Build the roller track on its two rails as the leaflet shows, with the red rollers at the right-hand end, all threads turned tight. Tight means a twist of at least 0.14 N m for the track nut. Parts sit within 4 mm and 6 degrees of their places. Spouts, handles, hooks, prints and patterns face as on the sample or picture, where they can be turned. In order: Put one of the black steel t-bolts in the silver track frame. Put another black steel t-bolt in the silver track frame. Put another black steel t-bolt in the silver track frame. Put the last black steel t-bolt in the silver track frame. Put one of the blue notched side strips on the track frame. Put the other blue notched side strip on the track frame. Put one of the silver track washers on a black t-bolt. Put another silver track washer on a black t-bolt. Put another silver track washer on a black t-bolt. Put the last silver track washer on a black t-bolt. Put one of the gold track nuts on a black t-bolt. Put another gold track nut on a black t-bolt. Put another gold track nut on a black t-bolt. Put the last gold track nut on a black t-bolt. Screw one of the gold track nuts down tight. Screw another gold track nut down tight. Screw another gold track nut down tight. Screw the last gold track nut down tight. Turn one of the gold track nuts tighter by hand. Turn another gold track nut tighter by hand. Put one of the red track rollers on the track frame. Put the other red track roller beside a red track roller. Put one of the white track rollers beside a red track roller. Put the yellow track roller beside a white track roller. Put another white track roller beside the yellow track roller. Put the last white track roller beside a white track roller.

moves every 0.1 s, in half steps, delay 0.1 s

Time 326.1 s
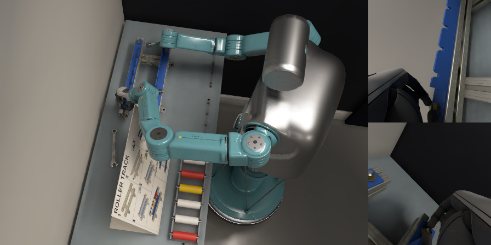C565 R496878521500600499506500600004t518533606i518559608m507545563e568837493 L451877442478595476575500434004t518468606i518441607m506455563e494802371

R499502501500406500500t500496501 L500500497537426477500t500503500
R499500501500388500500t500498499i500503500m500500502 L501500499539410482500t500501500i500497500m500501503e506520511
R499500501499384501500 L500502497531404490500i499498500m500500506
R497500500499384501500t500501500m500499506 L500500500517400499500t499499500m500500506
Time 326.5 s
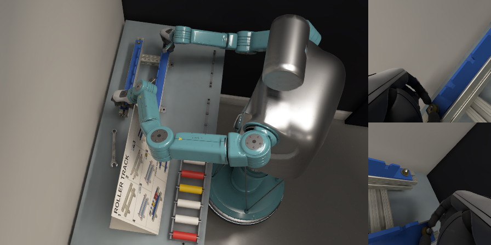C565 R496878522501600500442500581010t518529606i518563608m507545564e581842503 L452878442499600495599500483008t518470607i518438607m506456565e495806372

R497500500499384501500t500501500m500500506 L503500500507408501500m500500506
R497500500497386500500m500500506 L504500501501444501500m500501505
R496498502497390500500i499500500m500500505 Lm500500502
R496498499499392501500 Lm500500502
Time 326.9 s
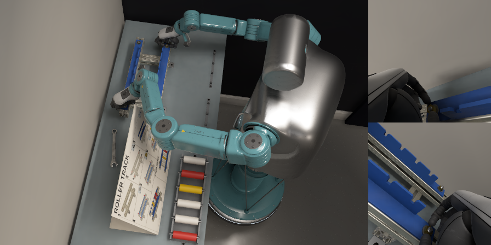C565 R496879522502600500401502512009t518530606i518563608m507544571e591838517 L453878442500600500594500535008t518470607i518437607m506457572e499810383

R497498500499396501500e463448523 Lm500500502
R497496500497430503500m500500501
R497496500499472501500
R500500497500494500500 L501500499
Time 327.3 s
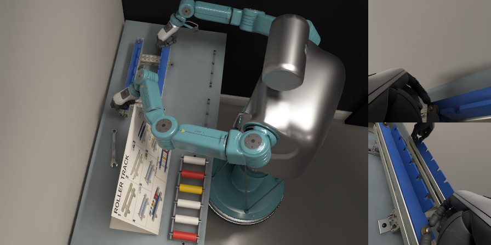C565 R495878522500600500412500453009t518530606i518563608m507544573e585829522 L452878442500600500594500535008t517470607i518437607m506457574e499810384

R500500500
hold
R499500501500500500500t499502500i500498500m500500501 L500500500500498500500t500498500i500501500
R500500500500490500500t500505500i501495500 L500500500500494500500t500495500i500505501
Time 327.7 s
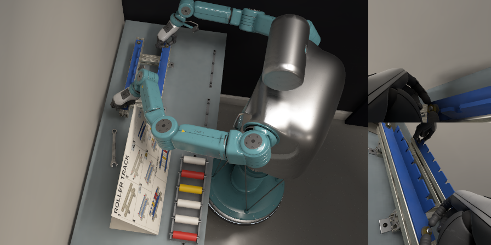C565 R495878522500600500412500452009t518530606i518563608m507544573e584829522 L453878442500600500594500535008t517470607i518437607m506457574e499810383

R500500500500480500500i501495500 L501500501500488500500
Ri501495500 L500500500500492500500i501505500
R501500501500502500500t500500499i500498499 L499500501500506500500t500501499i500502499
R501500501500540500500t500505497i501493496m500500498 L497500500500538500500t501495496i501507495m500500498e485488467
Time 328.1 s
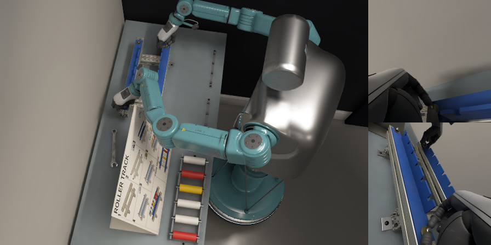C565 R495878522500600500416500445002t518534607i519559608m507544574e582828522 L453878442500600500592500539002t517466607i518441609m506457574e500810385

R503502503500578500500t501511493i502488492m500500497e548536501 L497502500499570499500t502489493i503511492m500500497
R504502501500598500500t502513493i503487492m500500497 L497500500492586500500t501487493i502511493m500500497
R503500500500604500500m500500497 L497500500483590503500t501486493i502512494m500500497
R501500501500606500500t501511495i502487494m500500497 L497498503473588508500t501487494i501511495m500500497e488476469
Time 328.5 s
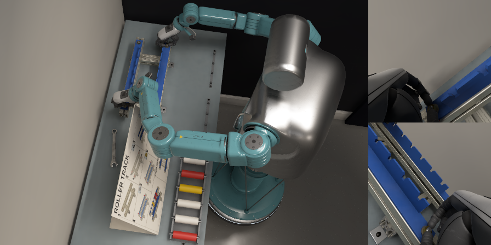C565 R496878522501600500400501498001t518534605i518558608m507544571e590834521 L452878442499600496599501490002t518466606i518442607m506457571e496807375

R501500501500612500500t501510495i503488494m500500497 L497498503464588515500t501488494i502510495m500500497
R503502500500618500500i502489494m500500497 L500500503463580520500t501489495i499509495m500500497
R503502500500620500500t501509496i502490494m500500497 L500502500476546514500t501491495i499508495m500500497
R501502499501620499500t500507497i499492495m500500497 L499500499492516506500t501492496i500507496m500500497
